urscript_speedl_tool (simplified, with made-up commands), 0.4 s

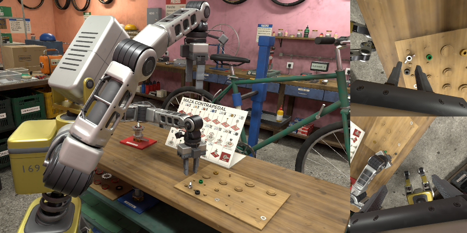R 65 164 882, 0 100 0, 21 0 -98, 110. L 82 570 1044, 0 100 0, 90 0 44, 33. Base. Camera 661, 1 31 95, 100 -3 0

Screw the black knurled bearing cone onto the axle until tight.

right: speedl(in_tool([0.000, 0.000, 0.000, 0.00, 0.00, 0.00]), a=5)
right: rq_move(0)
left: speedl(in_tool([-0.120, 0.009, 0.079, 0.00, -0.01, 0.08]), a=5)
left: rq_move(179)
set_base([0.000, 0.000, 0.000])
